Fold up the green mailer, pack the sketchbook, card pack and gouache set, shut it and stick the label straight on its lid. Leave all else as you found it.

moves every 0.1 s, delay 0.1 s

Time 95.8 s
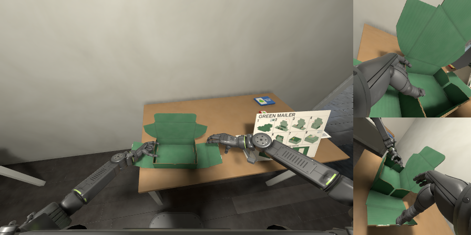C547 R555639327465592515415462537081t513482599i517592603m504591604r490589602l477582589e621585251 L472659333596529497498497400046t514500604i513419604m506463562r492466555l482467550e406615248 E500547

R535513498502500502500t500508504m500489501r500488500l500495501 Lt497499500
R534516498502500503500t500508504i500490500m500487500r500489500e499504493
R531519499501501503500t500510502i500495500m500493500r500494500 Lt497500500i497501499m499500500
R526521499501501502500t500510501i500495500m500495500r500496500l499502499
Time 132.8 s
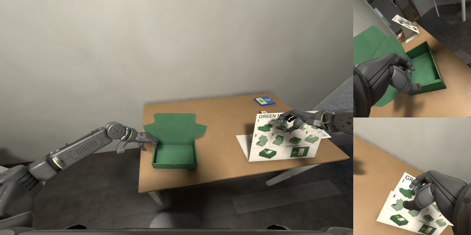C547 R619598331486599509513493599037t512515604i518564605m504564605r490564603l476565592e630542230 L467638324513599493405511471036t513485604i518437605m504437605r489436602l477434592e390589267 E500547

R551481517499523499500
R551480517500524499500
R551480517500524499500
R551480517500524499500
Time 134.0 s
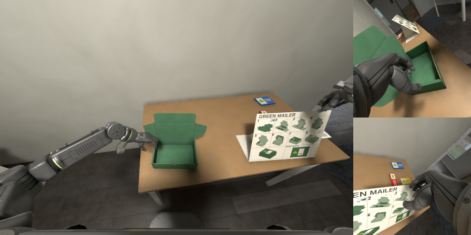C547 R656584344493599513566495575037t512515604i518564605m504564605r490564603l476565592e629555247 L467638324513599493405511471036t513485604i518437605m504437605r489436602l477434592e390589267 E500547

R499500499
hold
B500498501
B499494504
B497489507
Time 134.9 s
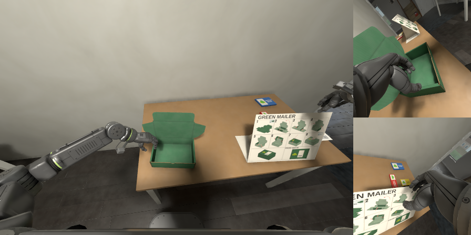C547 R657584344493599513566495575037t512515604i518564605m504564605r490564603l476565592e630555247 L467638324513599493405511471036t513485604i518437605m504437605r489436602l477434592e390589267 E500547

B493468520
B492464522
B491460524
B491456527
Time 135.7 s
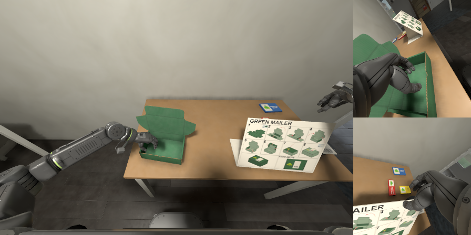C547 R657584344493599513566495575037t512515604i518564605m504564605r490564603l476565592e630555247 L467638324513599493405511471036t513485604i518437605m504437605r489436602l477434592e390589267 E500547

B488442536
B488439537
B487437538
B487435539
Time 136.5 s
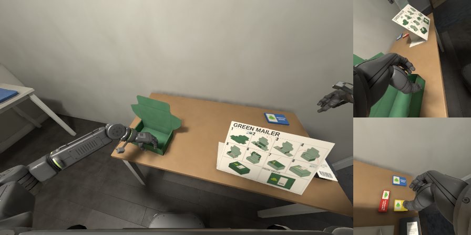C547 R656584344493599513566495575037t512515604i518564605m504564605r490564603l476565592e629556248 L467638324513599493405511471036t513485604i518437605m504437605r489436602l477434592e390589267 E500547

B486430542
B487430542
B487431542
B487432541
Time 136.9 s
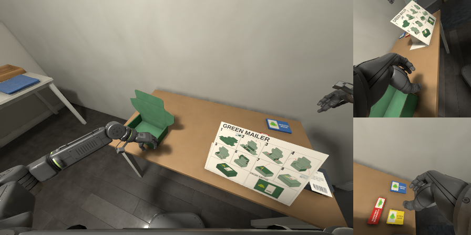C547 R656584344493599513566495575037t512515604i518564605m504564605r490564603l476565592e629556248 L467638324513599493405511471036t513485604i518437605m504437605r489436602l477434592e390589267 E500547

B486433541
B487434540
B487435540
B487436539
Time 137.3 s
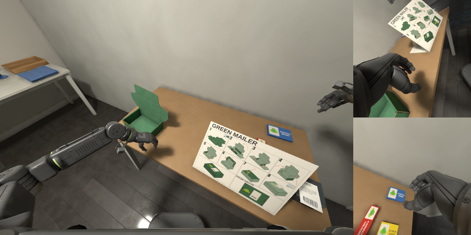C547 R656584344493599513566495575037t512515604i518564605m504564605r490564603l476565592e629556248 L467638324513599493405511471036t513485604i518437605m504437605r489436602l477434592e390589267 E500547

B487438537
B488441535
B489444534
L498500499 B489446533
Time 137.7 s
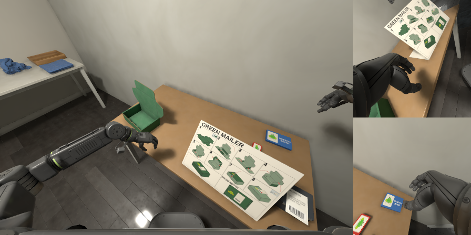C547 R656584344493599513566495575037t512515604i518564605m504564605r490564603l476565592e629556248 L467638324513599493405511471036t513485604i518437605m504437605r489436602l477434592e390589267 E500547

B490449531
B490452529
B491456527
B491459525
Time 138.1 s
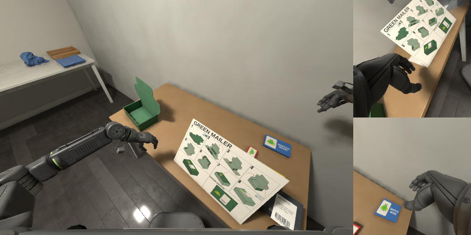C547 R656584344493599513566495575037t512515604i518564605m504564605r490564603l476565592e629556248 L466638324513599493405511471036t513485604i518437605m504437605r489436602l477434592e390589267 E500547

B492463523
B493467520
B494471518
B494475515
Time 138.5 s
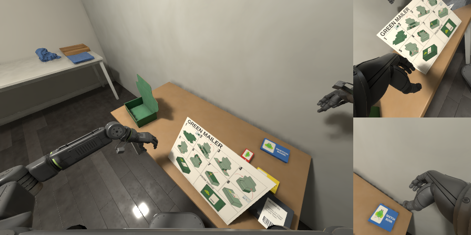C547 R656584344493599513566495575037t512515604i518564605m504564605r490564603l476565592e629556248 L466638324513599493405511471036t513485604i518437605m504437605r489436602l477434592e389589267 E500547

B495480513
B497484510
B498488507
B498493504
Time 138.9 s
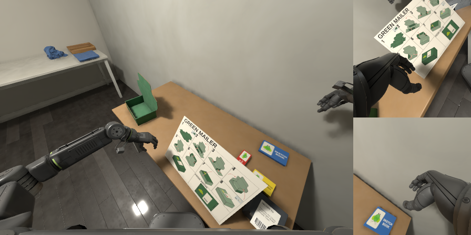C547 R656584344493599513566495575037t512515604i518564605m504564605r490564603l476565592e629555248 L466638324513599493405511471036t513485604i518437605m504437605r489436602l477434592e389589267 E500547

hold
hold
hold
hold
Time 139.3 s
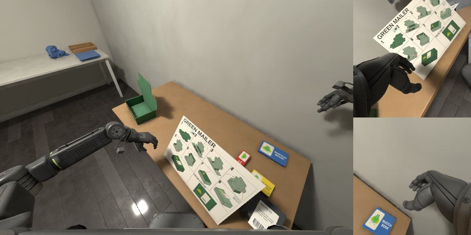C547 R656584344493599513566495575037t512515604i518564605m504564605r490564603l476565592e629555247 L466638324513599493405511471036t513485604i518437605m504437605r489436602l477434592e390589267 E500547

hold
hold
hold
hold
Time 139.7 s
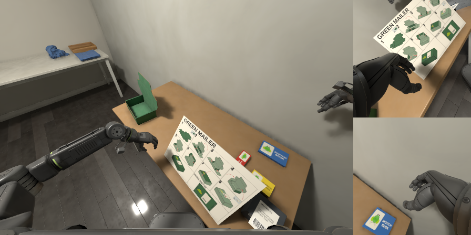C547 R656584344493599513566495575037t512515604i518564605m504564605r490564603l476565592e629555247 L467638324513599493405511471036t513485604i518437605m504437605r489436602l477434592e390589267 E500547

hold
R499501499 L499502499
R499507499e500509502 L499508499e501509501
R499516499e500518502 L500517499e501518501
R499525499e500526501 L500525499e501526501
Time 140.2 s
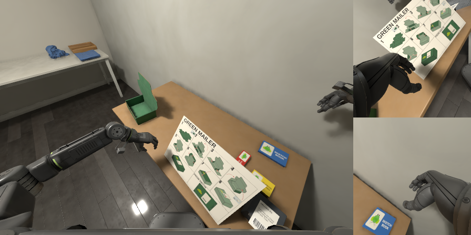C547 R657585344493599513566495575037t512515604i518564605m504564605r490564603l476565592e629556247 L467639324513599493405511471036t513485604i518437605m504437605r489436602l477434592e390590267 E500547

R499531499e500529500 L499531499e501529500
R499531499e500529500 L499532499e501529500
R499529498e500528500 L499530499e501528500
R499525498e500527501 L499526499e501527500
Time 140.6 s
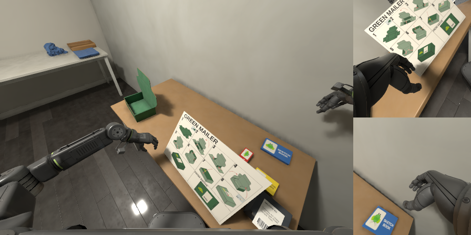C547 R656586344493599513566495575037t512515604i518564605m504564605r490564603l476565592e629556247 L467640324513599493405511471036t513485604i518437605m504437605r489436602l477434592e390590266 E500547

R499522498e500526502 L499522499e500525501
R499514499e499523503 L499515499e499521501
hold
hold
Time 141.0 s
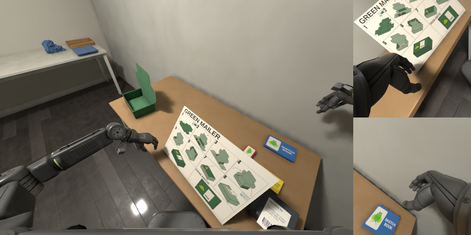C547 R657585344493599513566495575037t512515604i518564605m504564605r490564603l476565592e629555247 L467639324513599493405511471036t513485604i518437605m504437605r489436602l477434592e390590267 E500547

hold
hold
E498500
E483501
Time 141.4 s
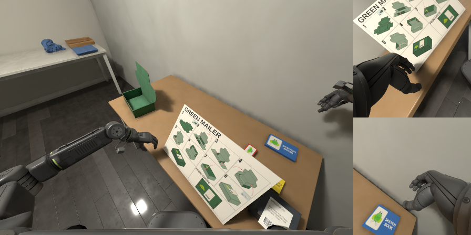C547 R657584344493599513566495575037t512515604i518564605m504564605r490564603l476565592e629555247 L467638324513599493405511471036t513485604i518437605m504437605r489436602l477434592e390589267 E500547

E456501
E422502
E391503
E369504
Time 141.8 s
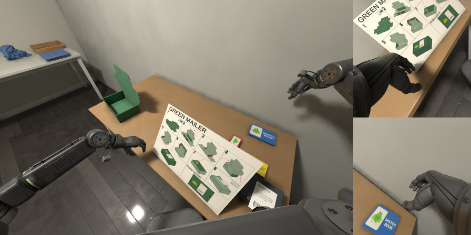C547 R630584373490599511549495587037t512515604i518564605m504564605r490564603l476565592e623555273 L448638315514599496413511452036t513485604i518437605m504437605r489436602l477434592e385589243 E488547

E361504
E367504
E387504
E418503
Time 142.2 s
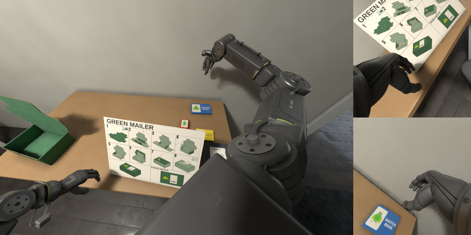C548 R531584420486599504494495600037t512515604i518564605m504564605r490564603l476565592e580555332 L410638272514599504453511412036t513485604i518437605m504437605r489436602l477434592e396589178 E455548

R500499498
hold
hold
hold
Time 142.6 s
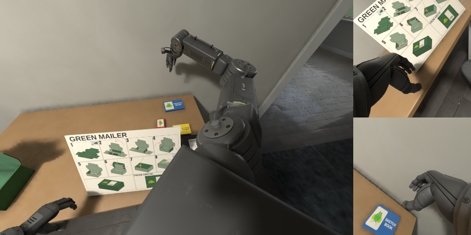C549 R489583422485599501473495596037t512515604i518564605m504564605r490564603l476565592e556555347 L403637252513599507473511404036t513485604i518437605m504437605r489436602l477434592e410589156 E443549

hold
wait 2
R503520497t500495500i500505500m500505500r500505500l500506500
R505541495500501500500t500489500i500510500m500510500r500511500l501509500
R507557494t500484500i500515500m500515500r500515500l501512498
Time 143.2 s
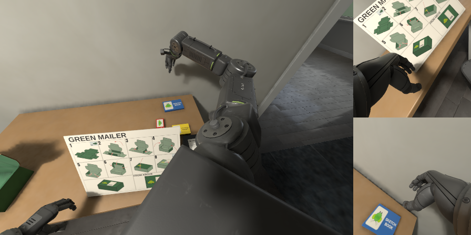C549 R489587422485599501472495596041t512513604i518566605m504566605r490567603l476568592e556555347 L403637252513599507473511404036t513485604i518437605m504437605r489436602l477434592e410589156 E443549

R508561493500501500500t500482500i500517500m500517500r500515499l501512496
R508561493500501500500t500482498i500518498m500518499r500515499l500512495
R508561493500502500500t501483495i500517494m500518496r500518496l499516491
R508561493t501483492i500517491m500518492r500520492l499516489
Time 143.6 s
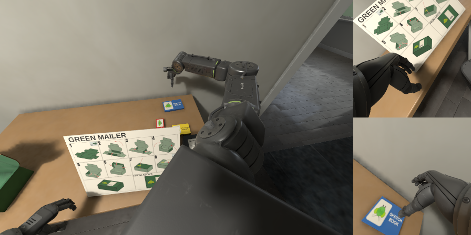C549 R491608420485599501474495596081t512492604i518588605m504587605r490586602l477584588e559555346 L403637252513599507474511404036t513485604i518437605m504437605r489436602l477434592e410589156 E443549

R508562493t500482489i500515490m500515491r500517491l498516487
R508562493500501500500t499485489i500515489m500513491r500514490l498513487
R508558494t500491492i500511490m500510492r500509492
R505541495m500507495r500506495l499504495
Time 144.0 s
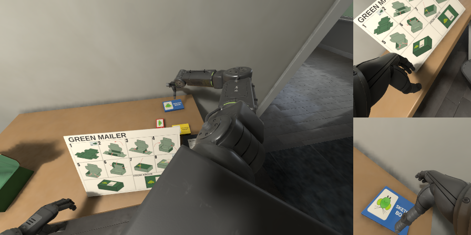C549 R494629418485599501475495597081t512472593i518605594m504606595r490607592l475603573e557560346 L403637252513599507474511404036t513485604i518437605m504437605r489436602l477434592e410589156 E443549

R503521497501501500500t500498497
Rt500499499
hold
R500498498500500500500
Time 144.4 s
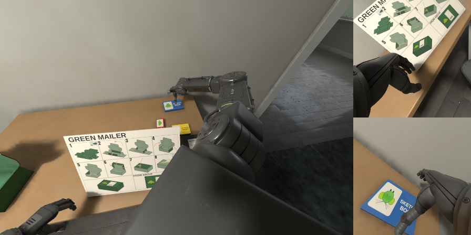C549 R495637418485599502476495597081t513469589i518610590m504611591r489611588l474605570e556564346 L403637252513599507473511404036t513485604i518437605m504437605r489436602l477434592e410589156 E443549

hold
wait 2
R501499499
R501502499
R500515498500499500500
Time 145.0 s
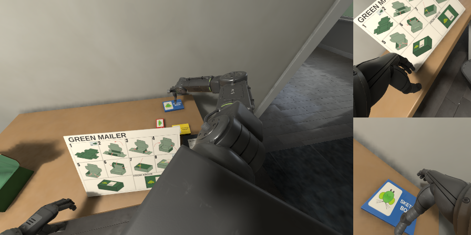C549 R495637418485599502476495597081t513469589i518610590m504611591r489611588l474605570e556564346 L403637252513599507474511404036t513485604i518437605m504437605r489436602l477434592e410589156 E443549

R500530496500498500500
R499535496
R500532497
R500527498
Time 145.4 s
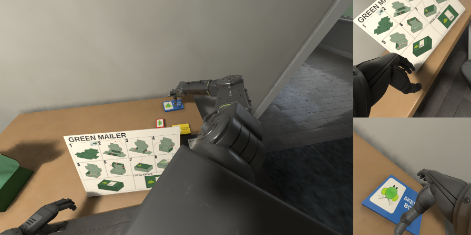C549 R495645417485599501475495597081t513469589i518610590m504611591r489611588l474605570e554569346 L403637252513599507474511404036t513485604i518437605m504437605r489436602l477434592e410589156 E443549

R501524498
R501516498
hold
R500501499
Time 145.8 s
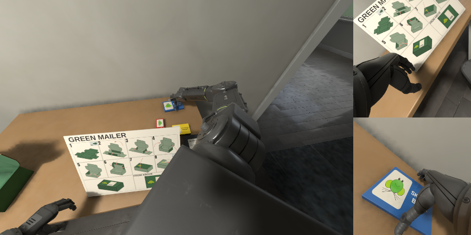C549 R495654417485599501474495597081t513469589i518610590m504611591r489611588l474605570e551574345 L403637252513599507473511404036t513485604i518437605m504437605r489436602l477434592e410589156 E443549

hold
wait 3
R499498498
hold
hold
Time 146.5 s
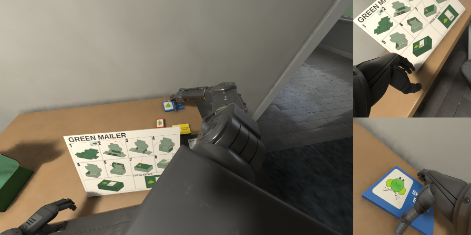C549 R495654417485599501475495597081t513469589i518610590m504611591r489611588l474605570e551575345 L403637252513599507474511404036t513485604i518437605m504437605r489436602l477434592e410589156 E443549

hold
Rt500502503i500497503m500497503r500497503l501498502
Rt500508507i500491507m500491507r500491507l502494507
Rt500512509i500487509m500487509r500487509l502491510
Ri500487509m500487509r500487509
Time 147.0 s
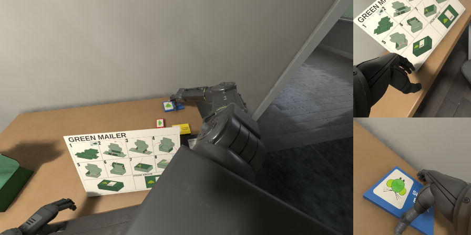C549 R494654417485599501475495597081t513471592i518607592m504608594r490608591l475603572e551575345 L403637252513599507473511404036t513485604i518437605m504437605r489436602l477434592e410589156 E443549

Rt500501502i500488508m500488508r500488508l501491508
Rt500493494i500491506m500489506r500490505l500489508
Rt500497497i500499499m500501498r500498501l500496503
Rt500505501i500500498m500504496
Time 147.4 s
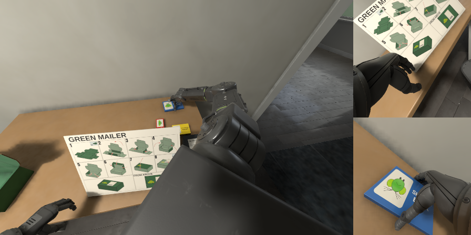C549 R494654417485599501475495597081t513475595i518595602m504594604r490594601l476592583e551575345 L403638252513599507474511404036t513485604i518437605m504437605r489436602l477434592e410589156 E443549

Rt500506503i500500498m500503497r500501499
Rt500506504i500498501m500498501r500499500l500498501
hold
Rr500499500
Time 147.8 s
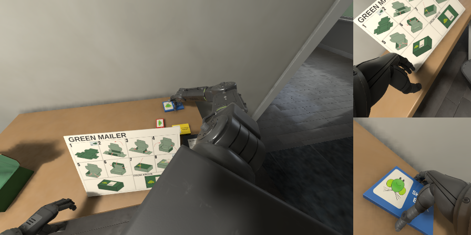C549 R494654417485599501475495597081t513476595i518595600m504596601r489594600l476591584e551575345 L403637252513599507473511404036t513485604i518437605m504437605r489436602l477434592e410589156 E443549

Rt499504502i500495502m500497501l500498502
Rt499505502i500493503m500495502r500498501
Ri500492503
Rt498505502i500491504m500494502r500497501
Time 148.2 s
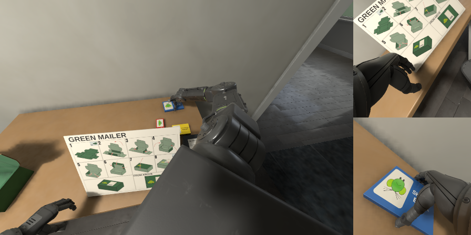C549 R494654417485599501474495597081t514480598i518595601m504594602r489595600l476588586e551575345 L403637252513599507474511404036t513485604i518437605m504437605r489436602l477434592e410589156 E443549

R500498499t498505502i500490504r500495502
R501493499t497504502
R501487499
R501474499
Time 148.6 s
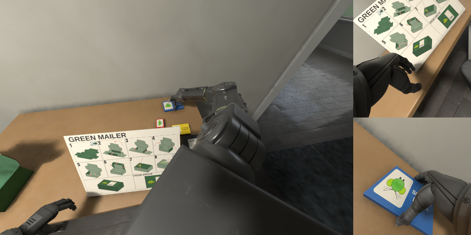C549 R494654417485599501474495597081t514481599i518595601m504594603r489594600l476587586e551574345 L403637252513599507474511404036t513485604i518437605m504437605r489436602l477434592e410589156 E443549

R500466499
R500471499t498504501r501495502
R500483498
hold
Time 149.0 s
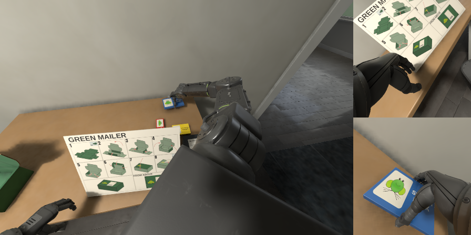C549 R495645417485599502475495597081t513480598i518594602m503594603r489594600l476587586e554569346 L403637252513599507473511404036t513485604i518437605m504437605r489436602l477434592e410589156 E443549

Rt497504501r500493502
hold
hold
R492485482500494500500 L491492480502496501500
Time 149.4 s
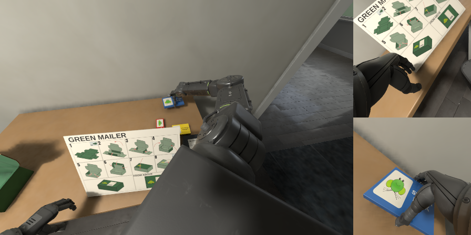C549 R494644417485599501475495597081t514480598i518594602m503594603r489593601l476587586e555568345 L403637252513599507474511404036t513485604i518437605m504437605r489436602l477434592e410589156 E443549

R483472465500487500500 L481484462503492502500
R477461452500483500500 L473478447504489502500
R476458446500481500500 L471476443505489502500
R476459446500481500500 L470476444505489503500
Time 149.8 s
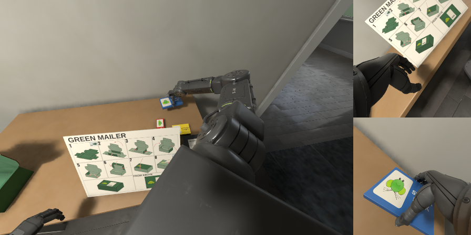C549 R490637408485599500464495593081t514480598i518594602m503594603r489593601l476587586e559561345 L398633242511599511480513403036t513485604i518437605m504437605r489436602l477434592e412583146 E443549

R475460447500480500500 L470477445504488503500
R475460448499480501500i500490503m501493501r501493502 L470477445504488503500
R475459448499480501500 L471476445504488502500
R475459447499481500500 L471476444504488502500
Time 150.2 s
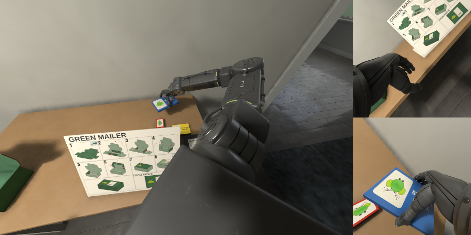C549 R481623391486599498444494583081t514480598i518594602m503594603r489593601l476587586e563550344 L388625224505598518493518402036t513485604i518437605m504437605r489436602l477434592e418567132 E443549

R475458447499481500500 L471476444504488502500
R475459447499481500500 L470477444504488503500
R475459448499480500500 L472478448504489503500
R475459448499480500500 L480484463503492502500
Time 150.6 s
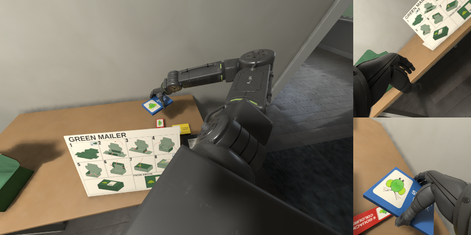C549 R473610374487599494428494569081t514480598i518594601m504593603r490593601l476587586e565545342 L377617205500597523507523403036t513485604i518437605m504437605r489436602l477434592e424549126 E443549

R475459447499480500500 L490491480502496501500
R475459447499480501500 L498497493
R475459448500480501500
R475459448500480501500
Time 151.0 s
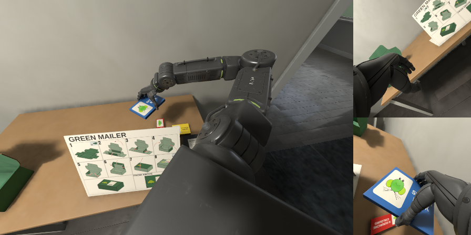C549 R464596356489599491414495551081t514480598i518594601m504593603r490593601l476587586e564546343 L372613196496597526513526404036t513485604i518437605m504437605r489436602l477434592e427542124 E443549

R477461451500482500500e470533515
R484472464499487500500e474526511
hold
hold
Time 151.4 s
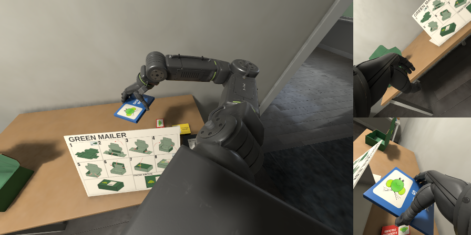C549 R457584340491599489405495532081t514480598i518594601m504593603r490593601l476587586e557555347 L372613196496597526513526404036t513485604i518437605m504437605r489436602l477434592e427542124 E443549

hold
hold
hold
hold
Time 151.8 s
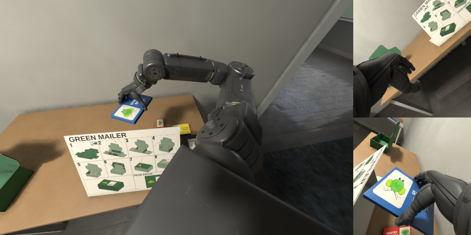C549 R456583338491599488405495530081t514480598i518594601m504593603r490593601l476587586e555557347 L372613196497597526513526404036t513485604i518437605m504437605r489436602l477434592e427542124 E443549

hold
R501500500
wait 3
R501498499
R501494499e499495500 L501494500e501498499
